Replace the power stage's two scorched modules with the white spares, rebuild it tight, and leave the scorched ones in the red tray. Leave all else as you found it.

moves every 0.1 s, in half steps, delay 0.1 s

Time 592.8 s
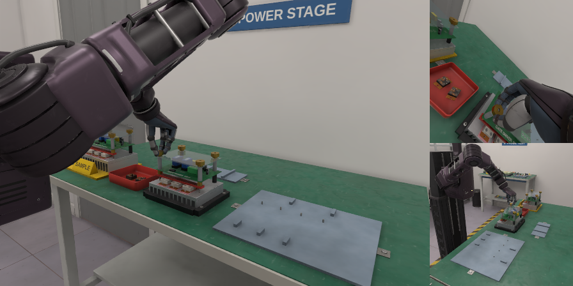C514 R464551426499600500556501583014t509527604i520553605m506553605r491536547l482535543e500473369

R500498500499558497500t508517495i499494498e442482528
R501500498498542499500t508516495i499495498m499492497
R502500497500530500500t506517494m499491496e468488511
R501500498500524500500
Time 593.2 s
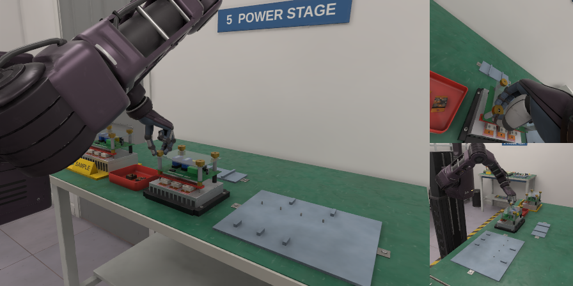C514 R464551426500600499581500558014t511527604i520552605m505554605r491536547l482535543e490471375

R501498498500522500500i498494498
R501498498500522500500t506518494i498493498
R501500498500522500500t507519493
R501500498500522500500i498492497
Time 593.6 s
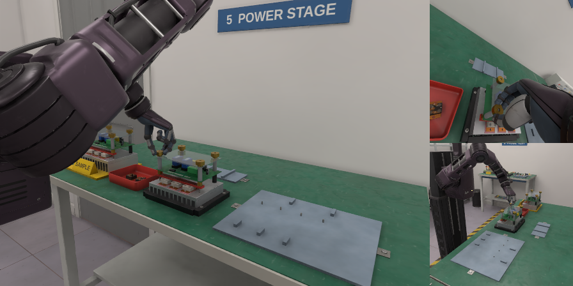C514 R464551426500600500589500546013t511527604i520552605m505553605r491536547l482535543e486470377

R501500498500524500500t507518493e498514511
R501498498500524500500
R501498498500522500500
R501498498500522500500t508519493m500491497e480496507
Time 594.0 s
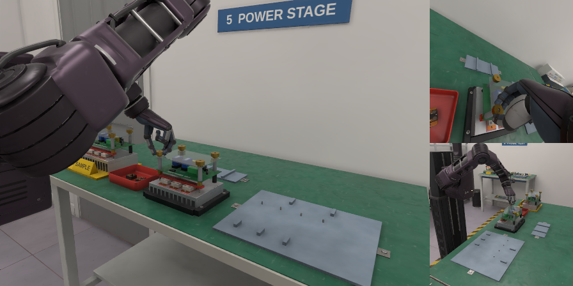C514 R464551426500600500595500531013t511527604i520552604m505553605r491536547l482535543e485472379

R501498498500522500500
R499498497500494500500e505502499
hold
hold
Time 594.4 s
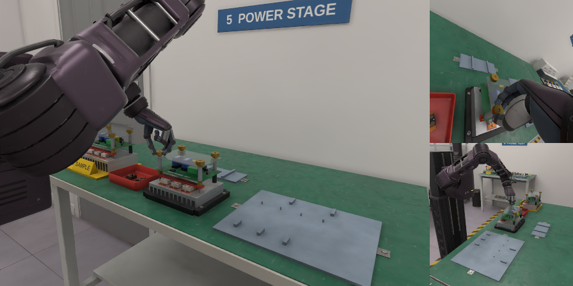C514 R464551426500600500596500527013t512527604i521552604m505553605r491536547l482535543e482472380

hold
hold
Rt504512496i498495498m500494497
Rt501502500i500499500m500499500
Rt500498500i500502500m500502500
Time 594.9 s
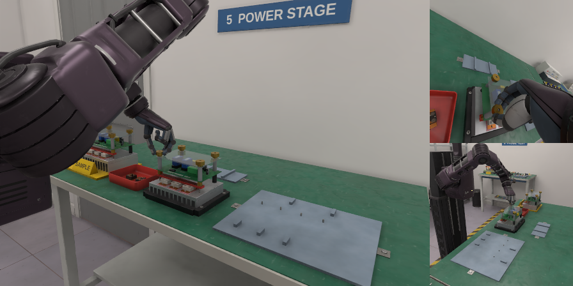C514 R464551426500600500596500529014t512527604i521553604m505553605r491536547l482535543e484472379

Rt500496500i500504500m500504500
R498500499t501493500i500507500m500507500r500499501l500499501
Ri499507501r500500503
Ri499503501m500503500r500499504l500498504
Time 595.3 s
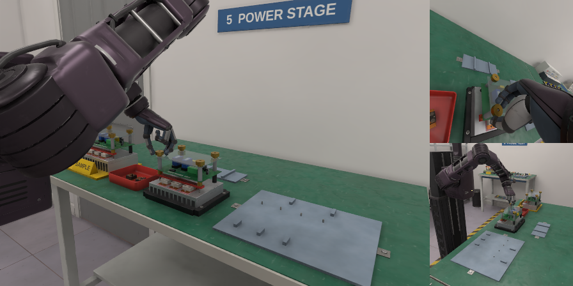C514 R464551426500600500596500529025t512521604i521558605m505559606r492536548l482535543e484472379

Rl500499503
R498492499t500491500i500507500m500508500r500498504l501499505
R498476499t500480500i500520500m500520500r500499504
R500460493500492500500t500473499i500525500m500527500r500499503l501500503e496464475
